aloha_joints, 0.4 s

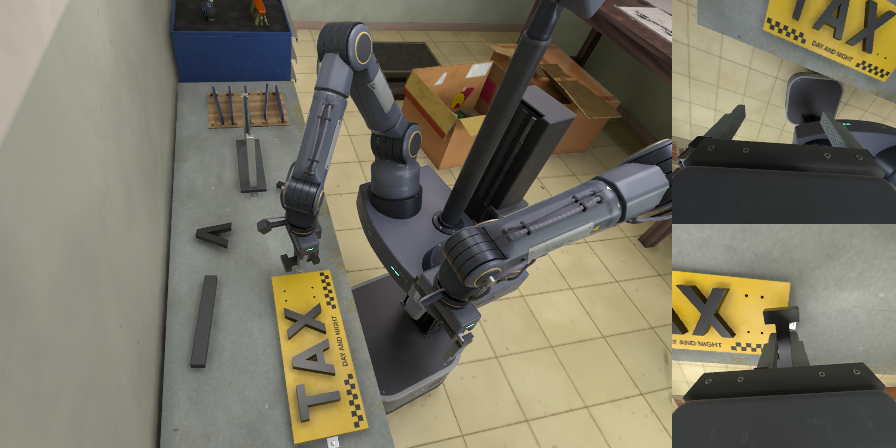R joints -24 38 2 108 -27 46 51, 406 -48 91, -1 0 -100, -8 -100 0, 17. L joints -11 -10 -12 120 -23 72 8, 296 288 240, 0 0 -100, 0 -100 0, 110. Torso joints 502. Base. Camera 680 485 919, -37 -54 -75, -88 46 11
[-0.198, -0.180, -0.202, 2.091, -0.409, 1.254, 0.134, 1.00, -0.422, 0.672, 0.029, 1.881, -0.467, 0.808, 0.889, 0.15, 0.502, 0.000, 0.000, 0.000]

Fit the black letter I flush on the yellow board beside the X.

[-0.198, -0.181, -0.202, 2.091, -0.408, 1.254, 0.133, 1.00, -0.510, 0.863, -0.015, 1.732, -0.427, 0.767, 1.092, 0.00, 0.502, 0.000, 0.000, 0.000]
